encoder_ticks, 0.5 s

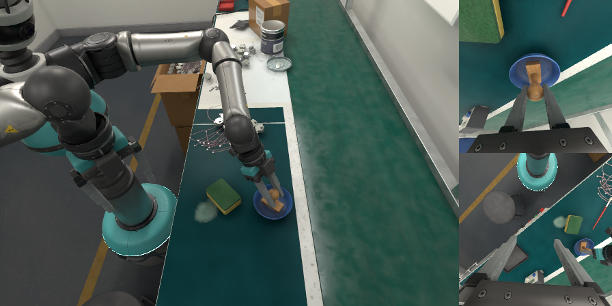R joints 114 14 -92 83 113 -97 70, 400 21 277, 0 0 -100, 0 100 0, 80. L joints 90 59 -107 94 63 -53 54, 534 309 63, 50 8 -87, -13 99 2, 29. Torso joints 156. Camera 739 18 685, -51 38 -77, 67 74 -8
3343,2202,1004,2991,3329,949,2847,80,3072,2718,831,3113,2767,1441,2663,29,156

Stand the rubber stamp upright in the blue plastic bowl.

3342,2201,1004,2987,3328,949,2845,80,3053,2713,829,3104,2752,1458,2673,0,156
